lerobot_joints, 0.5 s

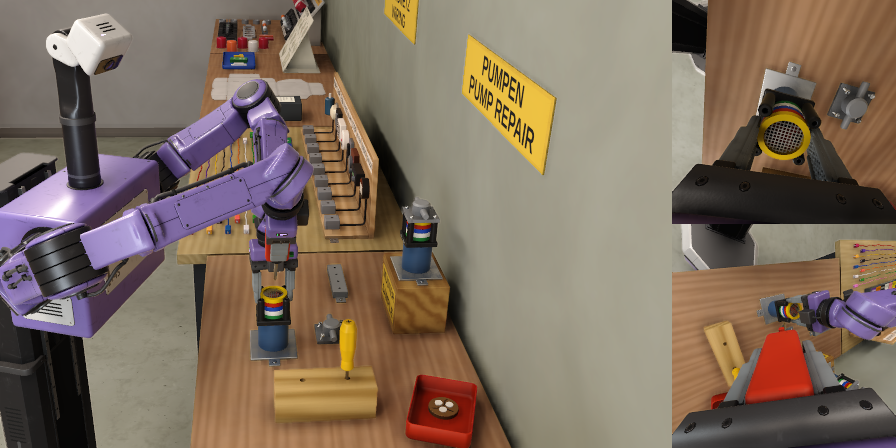R joints 130 39 73 86 3 -104 60, 469 -86 345, -20 52 -83, -28 78 56, 46. L joints 131 32 57 118 -40 -80 28, 406 88 128, 0 0 -100, 91 41 0, 57. Torso joints 727. Base. Camera 810 -1220 938, -19 89 -43, 97 22 4
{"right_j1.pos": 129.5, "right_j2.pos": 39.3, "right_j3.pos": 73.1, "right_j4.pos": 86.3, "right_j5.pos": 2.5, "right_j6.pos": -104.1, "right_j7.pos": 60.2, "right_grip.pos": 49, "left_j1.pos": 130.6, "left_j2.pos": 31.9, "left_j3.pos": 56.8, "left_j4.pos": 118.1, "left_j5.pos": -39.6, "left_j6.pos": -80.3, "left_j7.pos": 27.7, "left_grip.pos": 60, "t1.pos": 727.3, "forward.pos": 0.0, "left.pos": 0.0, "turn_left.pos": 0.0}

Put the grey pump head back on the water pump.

{"right_j1.pos": 129.6, "right_j2.pos": 39.3, "right_j3.pos": 73.1, "right_j4.pos": 86.3, "right_j5.pos": 2.6, "right_j6.pos": -104.2, "right_j7.pos": 60.3, "right_grip.pos": 38, "left_j1.pos": 132.2, "left_j2.pos": 32.3, "left_j3.pos": 57.3, "left_j4.pos": 117.7, "left_j5.pos": -37.1, "left_j6.pos": -82.0, "left_j7.pos": 27.3, "left_grip.pos": 76, "t1.pos": 727.5, "forward.pos": 0.0, "left.pos": 0.0, "turn_left.pos": 0.0}
